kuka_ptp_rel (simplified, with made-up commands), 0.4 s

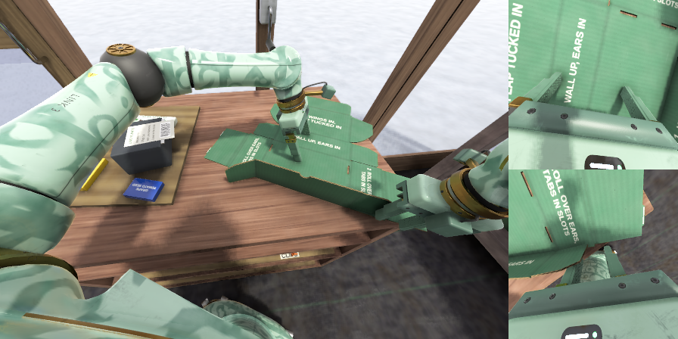R joints 138 53 -121 129 118 -76 92, 466 -193 31, 7 15 -99, 1 -99 -15, 40. L joints 112 22 -97 77 131 -77 -19, 631 30 18, 0 -41 -91, -100 1 0, 110. Torso joints 132. Base. Camera 237 27 373, 56 22 -80, 37 -93 0

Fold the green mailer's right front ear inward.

R: PTP_REL {A1 -5.56, A2 -8.18, A3 4.01, A4 -12.58, A5 5.51, A6 3.45, A7 -7.15}
R: GRIP(39.7)
L: GRIP(110.0)
